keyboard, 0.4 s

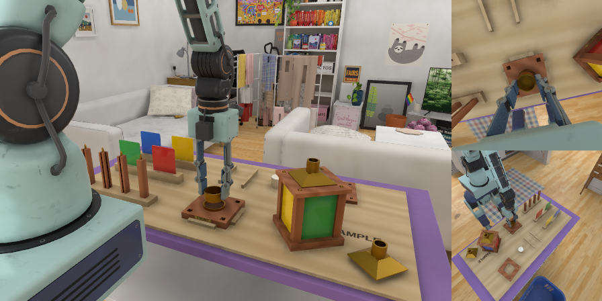R -27 332 663, 0 100 0, 91 0 -42, 44. Base. Camera 406, 0 34 94, 100 0 0

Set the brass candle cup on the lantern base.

> d1 f3 s2 x9
